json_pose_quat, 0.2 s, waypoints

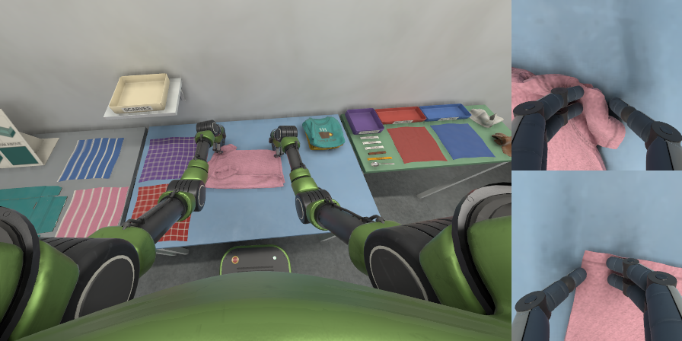R 669 -140 778, -2 -1 -100, -95 -32 2, 24, tips 0 -21 146, 12 20 146, -12 20 147. L 711 166 779, -2 1 -100, 94 -35 -2, 31, tips 0 24 145, 12 -24 147, -12 -24 147. Base. Camera 100 -3 1619, 47 -2 -88, -4 -100 0
{"right": {"position": [0.669, -0.140, 0.778], "rotation": [0.010, 0.811, -0.584, -0.007], "gripper": 0.024, "thumb": [0.000, -0.021, 0.146], "index": [0.012, 0.020, 0.146], "middle": [-0.012, 0.020, 0.147]}, "left": {"position": [0.711, 0.166, 0.779], "rotation": [0.011, -0.820, -0.572, 0.005], "gripper": 0.031, "thumb": [0.000, 0.024, 0.145], "index": [0.012, -0.024, 0.147], "middle": [-0.012, -0.024, 0.147]}, "base": [0.000, 0.000, 0.000]}

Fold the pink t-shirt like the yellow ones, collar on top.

{"right": {"position": [0.669, -0.140, 0.774], "index": [0.012, 0.021, 0.147], "middle": [-0.012, 0.021, 0.147]}, "left": {"position": [0.710, 0.166, 0.774], "thumb": [0.000, 0.024, 0.146], "index": [0.012, -0.024, 0.146]}}
